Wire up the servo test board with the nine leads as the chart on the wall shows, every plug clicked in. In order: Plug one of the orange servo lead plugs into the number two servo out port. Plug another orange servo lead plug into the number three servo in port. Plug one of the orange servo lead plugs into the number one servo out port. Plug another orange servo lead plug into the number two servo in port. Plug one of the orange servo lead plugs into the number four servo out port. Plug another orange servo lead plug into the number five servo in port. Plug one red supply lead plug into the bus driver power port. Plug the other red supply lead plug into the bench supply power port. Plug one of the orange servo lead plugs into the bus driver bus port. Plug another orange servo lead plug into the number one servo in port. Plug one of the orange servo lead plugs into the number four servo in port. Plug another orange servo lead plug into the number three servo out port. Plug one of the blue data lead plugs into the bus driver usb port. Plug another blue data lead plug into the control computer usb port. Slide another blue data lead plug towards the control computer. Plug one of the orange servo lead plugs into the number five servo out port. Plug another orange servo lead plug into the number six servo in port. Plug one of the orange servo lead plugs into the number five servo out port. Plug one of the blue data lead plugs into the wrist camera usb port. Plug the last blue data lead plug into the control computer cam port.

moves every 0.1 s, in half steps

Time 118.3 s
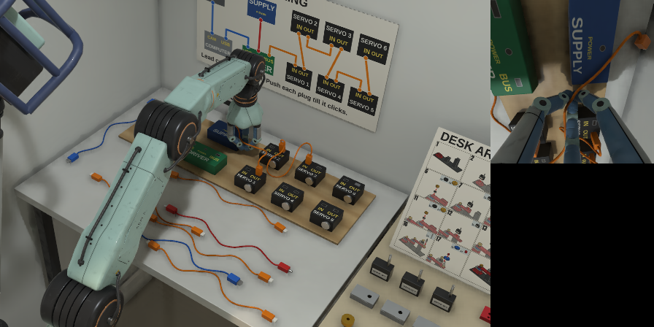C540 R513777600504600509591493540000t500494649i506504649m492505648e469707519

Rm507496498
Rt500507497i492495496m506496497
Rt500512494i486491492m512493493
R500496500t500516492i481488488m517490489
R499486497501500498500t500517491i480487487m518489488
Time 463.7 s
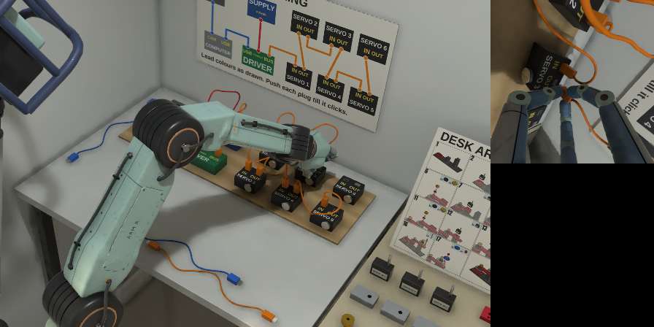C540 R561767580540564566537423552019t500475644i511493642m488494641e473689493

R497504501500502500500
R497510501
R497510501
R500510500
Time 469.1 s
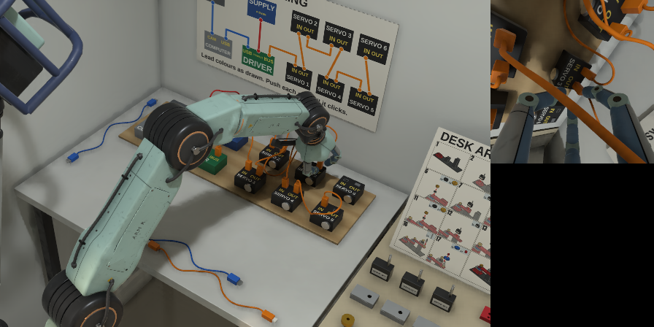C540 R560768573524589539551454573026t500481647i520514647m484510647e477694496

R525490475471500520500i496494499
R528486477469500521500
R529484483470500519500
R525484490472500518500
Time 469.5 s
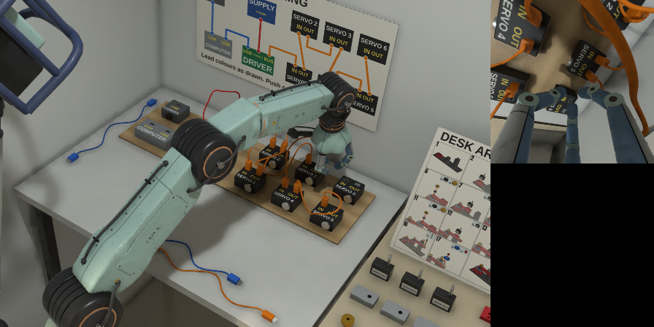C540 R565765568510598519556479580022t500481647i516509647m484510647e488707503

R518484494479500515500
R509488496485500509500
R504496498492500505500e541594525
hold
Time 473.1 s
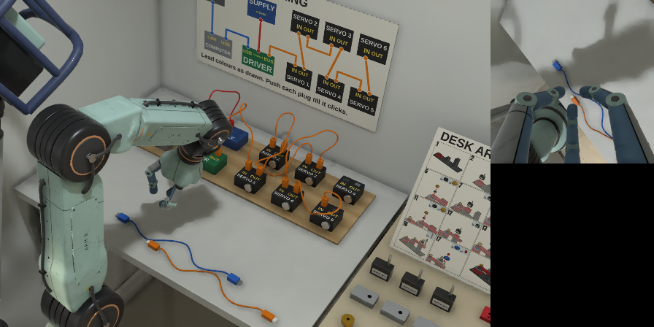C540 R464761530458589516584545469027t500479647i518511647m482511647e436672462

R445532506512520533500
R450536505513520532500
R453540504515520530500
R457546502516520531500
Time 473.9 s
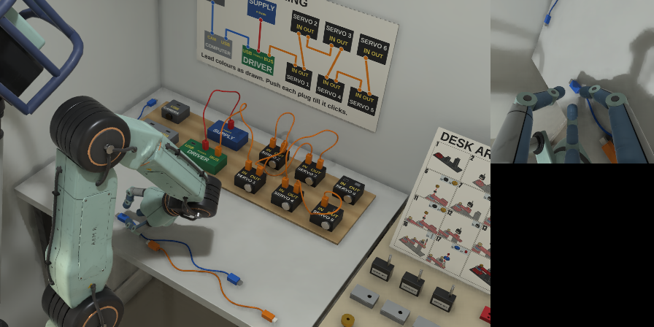C540 R448779533436563544553577465027t500479647i518511647m482511647e443674470

hold
R500502500500502500500
R501500498
R501500498500500500500
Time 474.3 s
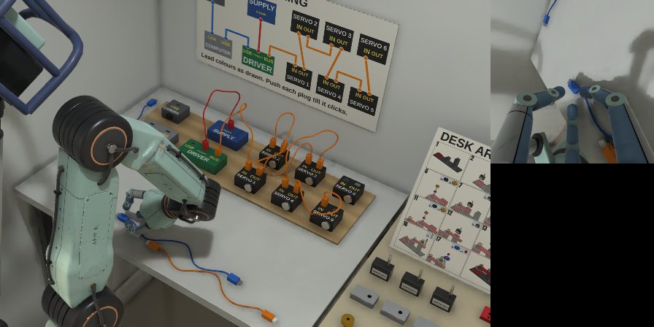C540 R448780533436563544552578465027t500479647i518511647m482511647e444674471

R492504505501498503500
R476512516501498505500
R471518520503500507500
R481522512
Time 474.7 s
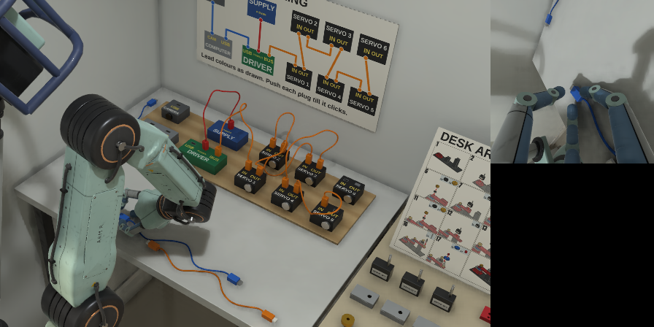C540 R443782536434560544550580466027t500479647i518511647m482511647e447675473

R493518503
R499512502
R500506500
hold
hold
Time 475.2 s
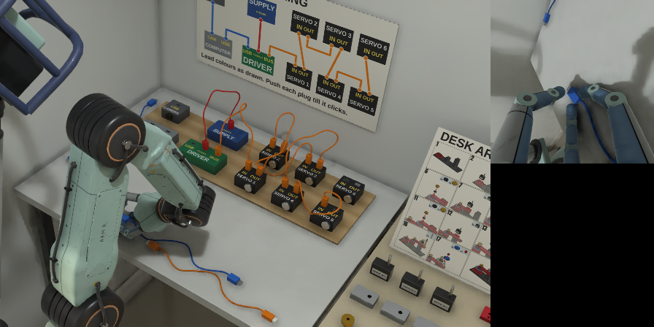C540 R443784536434560545550580466025t500479647i518509646m482509646e448675475

Rt500505500i497500501m504500501
R498504499i496500501
R498506499t500505500i496499500m505499500
R500506500t500505500i495499500m505499500
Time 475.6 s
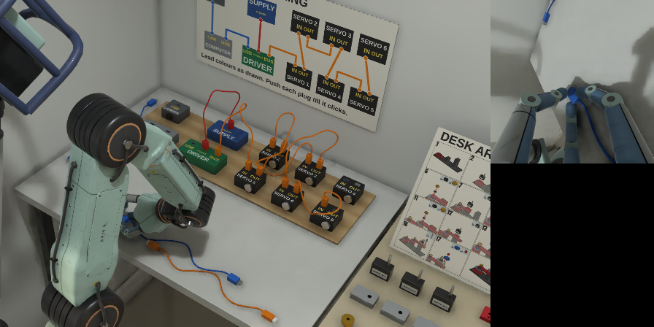C540 R443785536434560545550580466016t500484647i515506646m485506646e449675476

R499508502t500505500i499502500m501502500
R499510502t500505500
R499510502t500505500
R497512501t500505500
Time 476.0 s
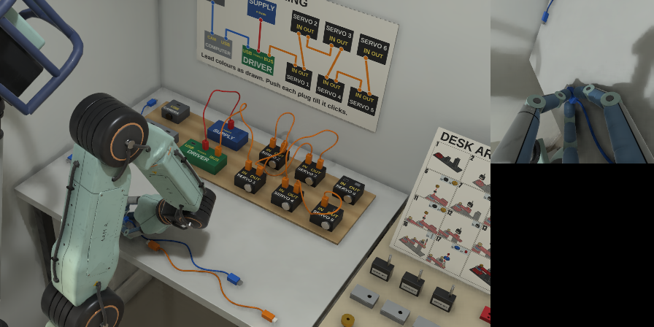C540 R443786536434560545550580466011t500489647i514503645m485503645e450676476

R497512501t500505498i494502499m506502499
R497514501t500515491i482495491m519495491
Rt500525483i471489480m530489480
Rt500528480i468488475m533488475
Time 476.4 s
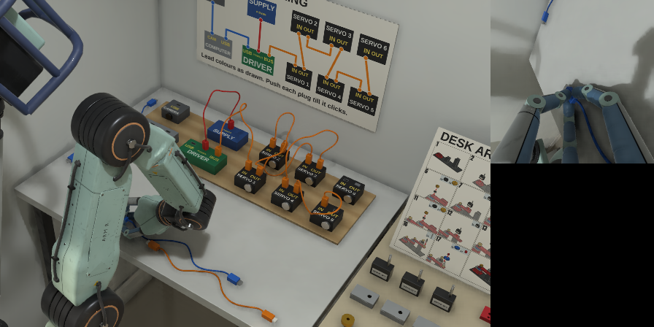C540 R443786536433559545549581467008t500490646i513500644m487501644e450676477

Ri469489476
Rt500526482
Ri469489477m531489476
hold
Rt500509494
Rt500488500
Rt500490498
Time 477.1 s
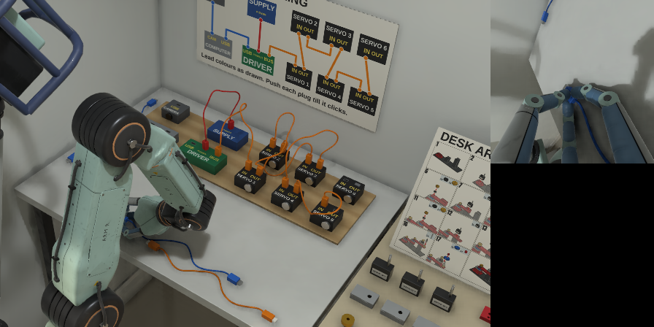C540 R443787536433559545549580467011t500486646i513498643m487498643e450676477

Rt500490497i469493478m531492477
Rt500496498i469497479m531496479
R500502500t500503500i469498480
hold
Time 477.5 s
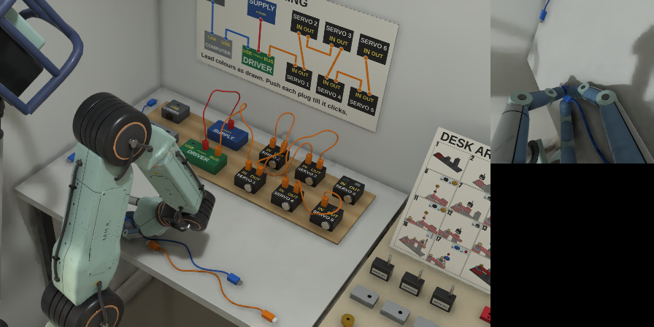C540 R443788536434560545550580466017t500478643i513494642m487494642e451676478

hold
Rt500507502
Rt500509502
Rt500509502
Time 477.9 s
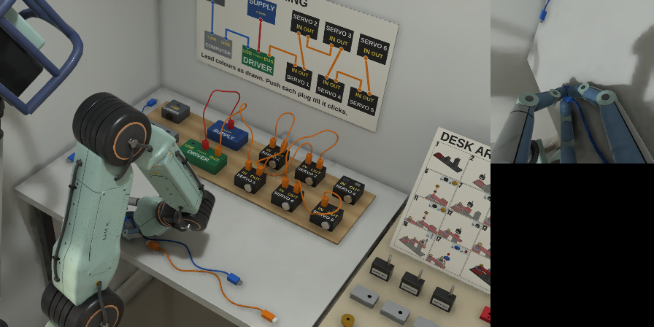C540 R443787536434560545550580466014t500482647i513494643m487495642e451676478

Rt500512499
Rt500515496i469496478m531495478
Rt500509496i483502493m517502493
Rt500519489i481499491m519499491
Rt500528482i470493480m530492480
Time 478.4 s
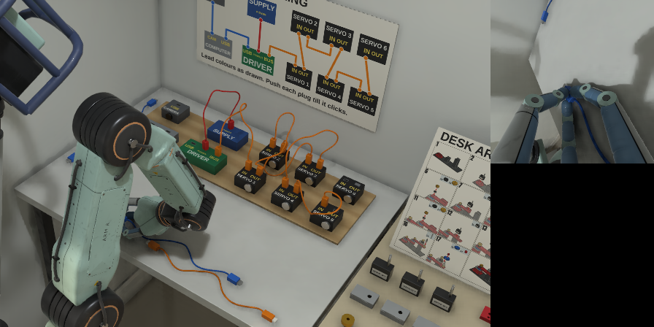C540 R443787536433559545549581467012t500485648i513497644m487498644e451676478

Rt500530480i466490474m534490474
Rt500528482
hold
Ri466490474
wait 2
Rt500493499
Rt500488499m534490474
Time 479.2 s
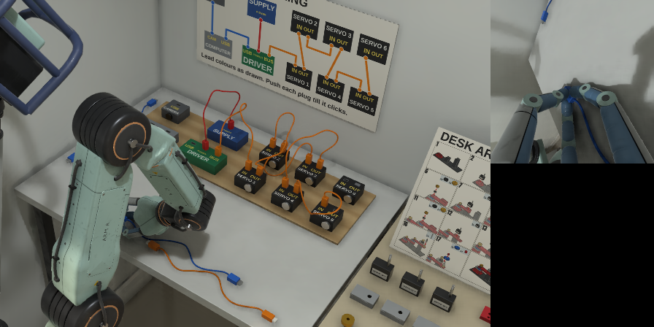C540 R443787536433560545549580467013t500483646i513495644m487496644e451676478

Rt500490498
Rt500491498i466495475m534494475
Rt500498500i466497476m534496476
Rt500504501
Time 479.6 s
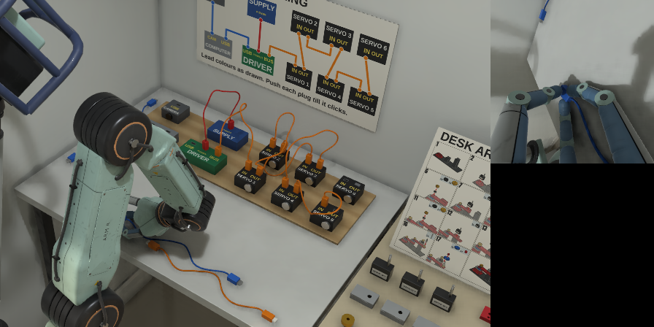C540 R443788536434560545550580466021t500474645i513492642m487493643e451676478

hold
hold
Rt500506501
Rt500511500
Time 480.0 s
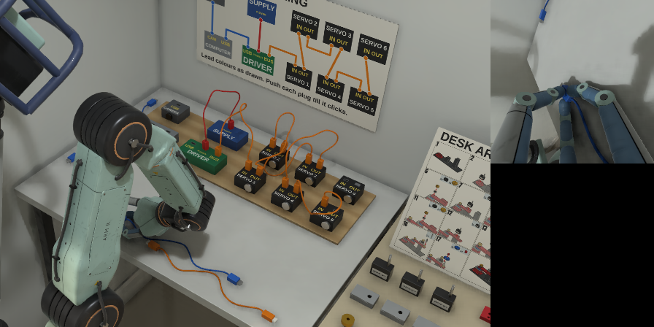C540 R443788536434560545550580466018t500479647i513492643m487493643e451676478

Rt500514499
Rt500516497
R500500500t500516494
R500492500t500516491i466494474
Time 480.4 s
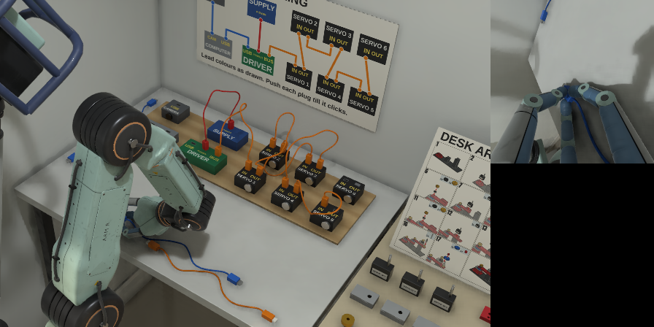C540 R443787536433560545549580466014t500483649i513495644m487495644e451676478

R500482500
R500474500
R500470500t500494500
R500464500t500490500
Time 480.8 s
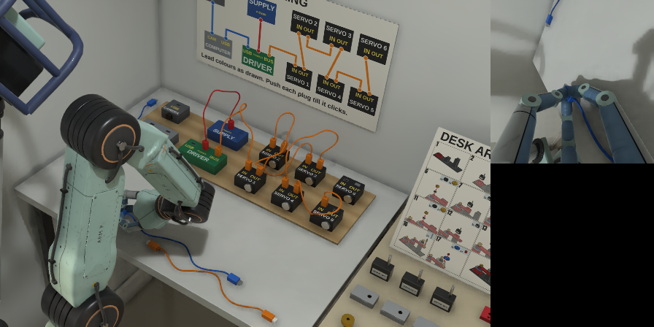C540 R443781536434560545550580466014t500483646i513494644m488496644e447675473

R502464501t500488500
R502478501t500491500i466495475
R500494500t500499500i466497476
Rt500506501
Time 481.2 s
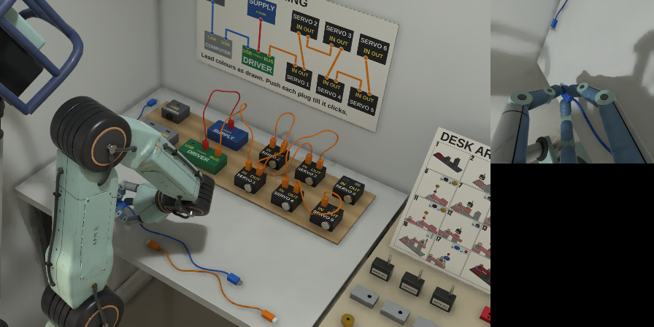C540 R443777536434560545550580466020t500474646i513492642m488494643e443674470

hold
R500496500498498499500
R501478505494488491500t500505499
R504458512490480482500t500509497
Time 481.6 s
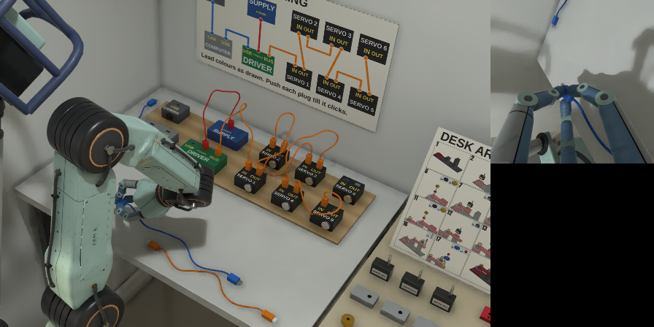C540 R443774537434564539555576467017t500479647i513492642m488495643e442673469

R507448519489476477500t500512496
R510450522489476477500t500514495
R514456527491476476500t500514494
R517460534491476476500t500514493
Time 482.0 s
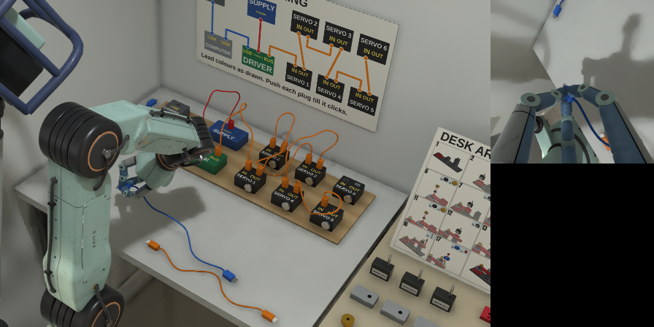C540 R446764541442578522574562473013t500483646i513494643m488496644e440673465

R518464536491476476500
R518466539494476475500
R517468541497476475500
R519472542498474473500
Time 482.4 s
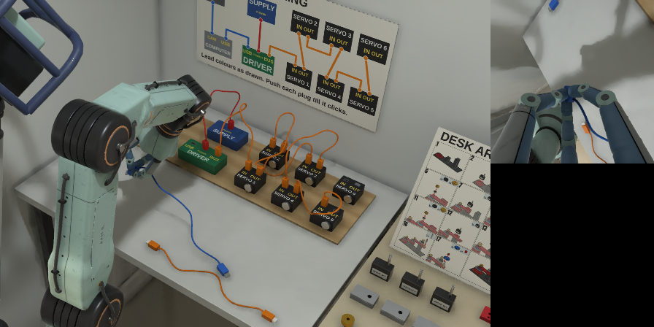C540 R450757549456589509588545485012t500485645i513494643m488497644e444674469

R521474543498474473500
R521478543500476474500
R521480543501476472500
R522482544502476473500
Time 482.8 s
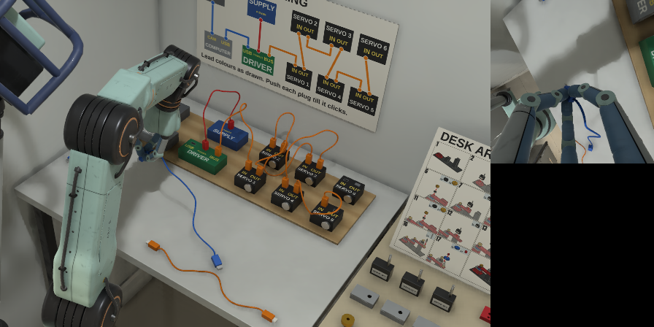C540 R456752558474597501596526502012t500485645i513494643m488497644e447675476

R521484546504476474500
R521486546504476474500
R522488544507476474500
R522490544508474475500
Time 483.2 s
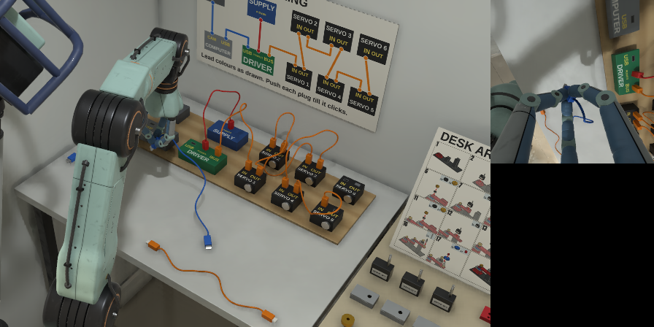C540 R461749568493600501598507521012t500485645i513494643m488497644e448677483

R522492544508474475500
R522496544511476474500
R523498547513476475500
R522500544512474477500
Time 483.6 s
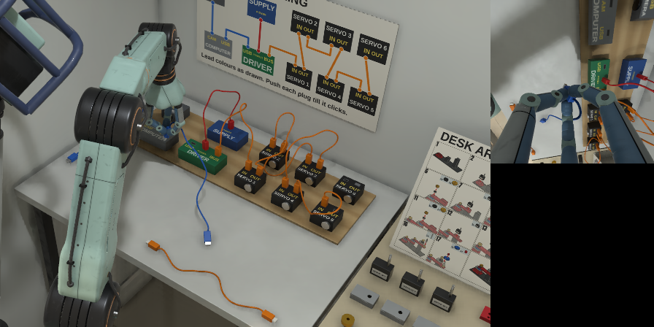C540 R467748578510599509592487538012t500485645i513494643m488497644e448679487

R524502545515474476500
R525504543516474477500
R522510541516476477500
R523514542518476478500
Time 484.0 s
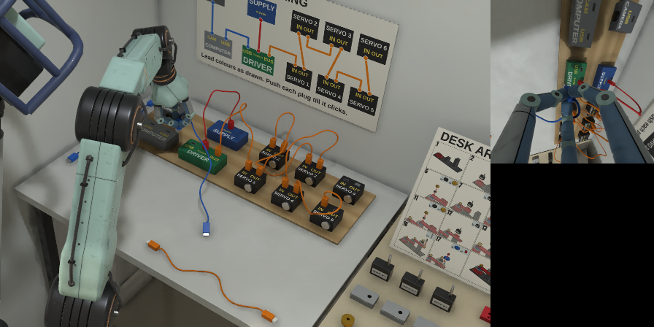C540 R473750588524594523579467552012t500485645i513494643m488497644e447679489

R523520540519474481500
R524524538519474481500
R521530534521474480500
R517538529522476483500
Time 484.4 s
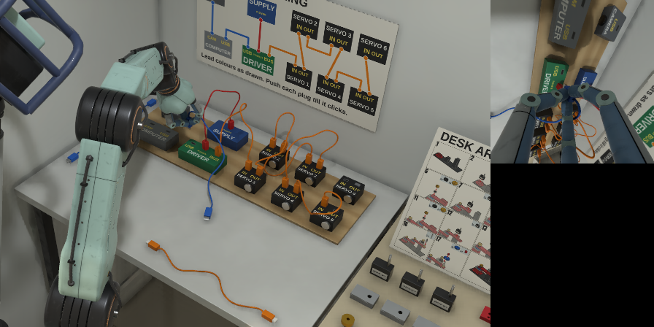C540 R478755597531586541562449560012t500485645i513494643m488497644e448679489

R515544521522476483500
R512548515521476485500
R505542508514484492500
R501534503
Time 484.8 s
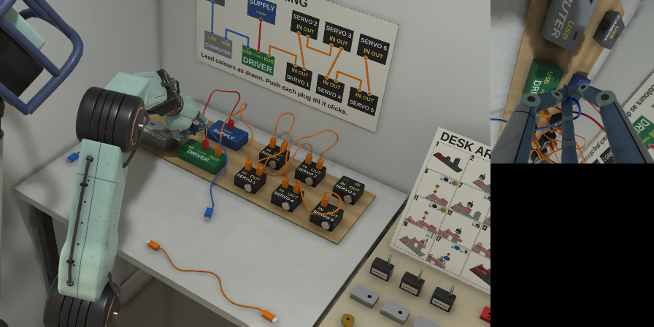C540 R479764600531578555549438561012t500485645i513494643m488497644e448679488

R502520501
R501508498
hold
hold
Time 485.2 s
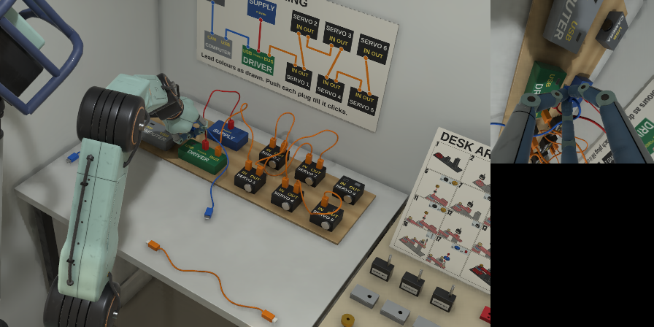C540 R480766600531578555549437561012t500485645i513494643m488497644e448680489

R502504501493504503500
R501510503486508508500
R501512503482510510500
R501510503482510510500
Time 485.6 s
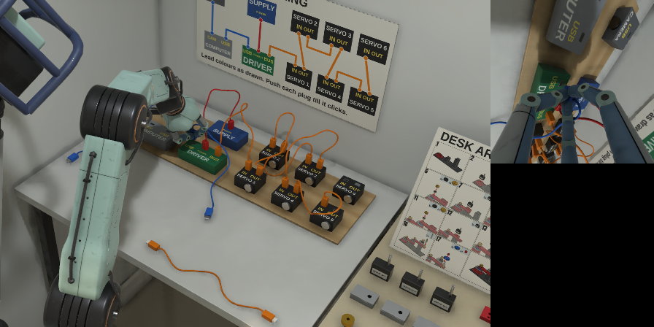C540 R480768600529584545556447563012t500485645i513494643m488497644e449681493

R499510502490506505500
R500510500
R500510500
R500508500
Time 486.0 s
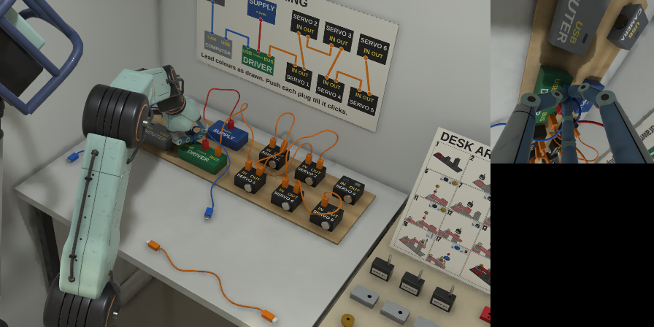C540 R480770600529586542558449564012t500485645i513494643m488497644e449683495

R500510500
R500510500
hold
hold
hold
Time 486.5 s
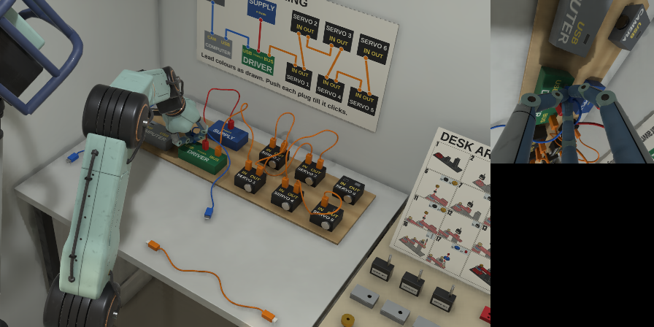C540 R480770600529586542558449564011t500486645i513495643m488498644e449683495

R502512501
R502518501
R500522500
R500522500497500501500
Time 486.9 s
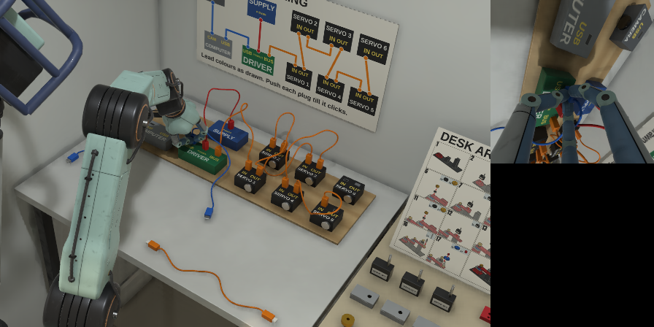C540 R480772600529586542558449564010t500487645i513495643m489498644e449683496

R501520503
hold
hold
R502508501t500493502i484501492m516498491
R502504501t500491503i508514504m490511503
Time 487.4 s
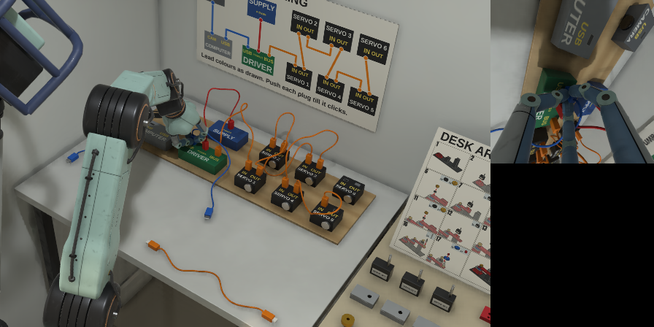C540 R480772600529586541558450564012t500484645i514495643m488499644e449683496

R502502501t500491503i509517504m489513503
Rt500496501i509517504m489514503
R500498500t500500499i503512502m493513503
R498498499t500501500i498502500m496510502
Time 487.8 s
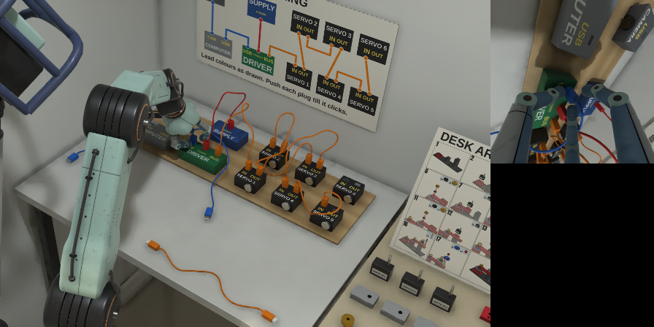C540 R479772600529586541558450564031t500479646i521514647m480513647e449683496

R496496495t500501500i496497499
R494492491m499504500
R489488484m500501501
R486482477m500499500
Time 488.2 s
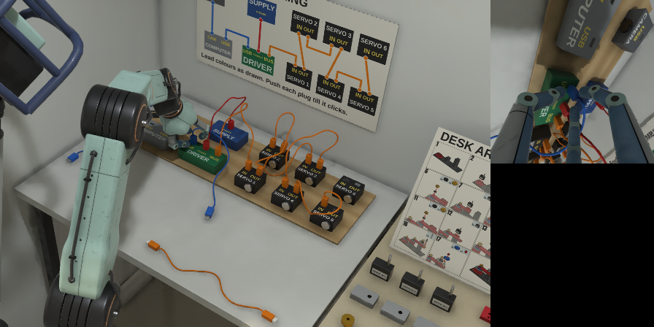C540 R478770597529586541558450564030t500480647i518510647m479517648e449682494

R485464475499498502500m501497500
R490446470496494502500m503495499
R504436451488486504500m503495499
R516438432480478509500m503496499
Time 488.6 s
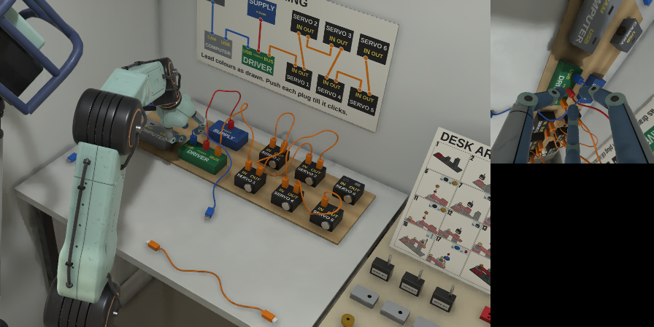C540 R477759588524589538554455571026t500480647i518510646m481512647e448678485

R524458426476478513500
R530484432473480514500
R531504442470482515500
R530512448469484516500m500499500
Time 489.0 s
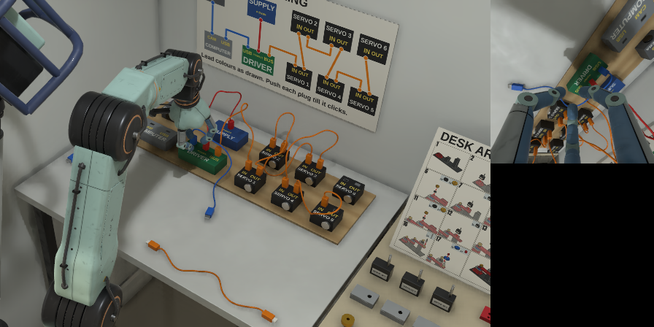C540 R482756573509597523546476585025t500480647i518510646m483511647e448676479

R526518457467488515500
R525522463466488514500
R523522470464488513500
R522522471464490513500
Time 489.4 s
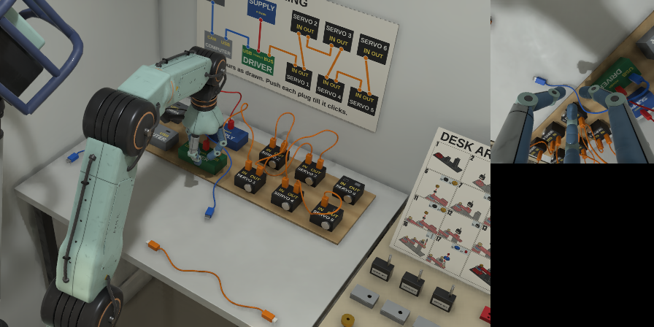C540 R487760565497600498539502592025t500480647i518510646m482510647e452680488

R518524474465492511500
R516526477465490511500
R514526481465490511500
R514526481463492510500
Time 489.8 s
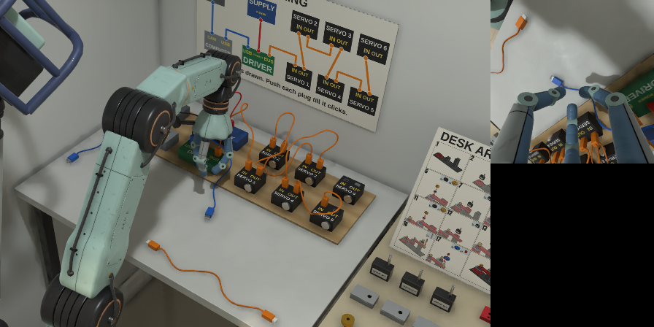C540 R490765559490596473531529590025t500480647i518510646m482510647e458687499

R513526482463492510500
R510528483463492510500
R509530485464492509500
R509530485463490510500
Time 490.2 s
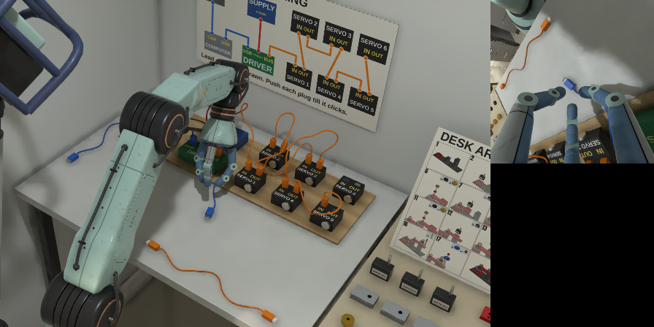C540 R492771555485584447523555581025t500480647i518510646m482510647e464697511

R507530488463490510500
R506530490465492507500
R502530489476496504500
R501530491489498503500
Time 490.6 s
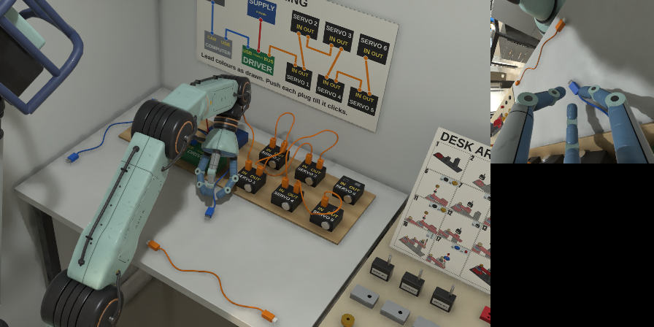C540 R493777552484570430516571568025t500480647i518510646m482510647e467708521

R500518493
hold
hold
hold
R500510481500490500500t500499500i501501500m499501500
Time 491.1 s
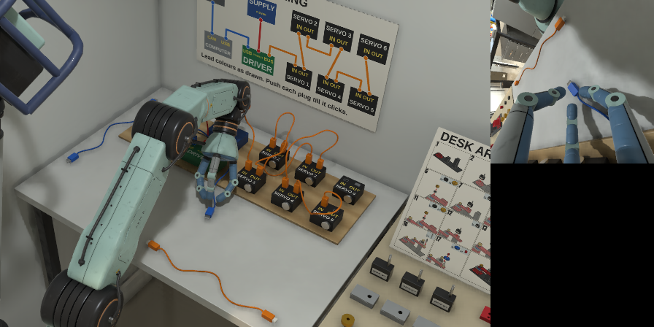C540 R493778551484570430516572568025t500480647i518510646m482510647e468709521

R500522465500482500500
R499524471
R500520488
R499514497
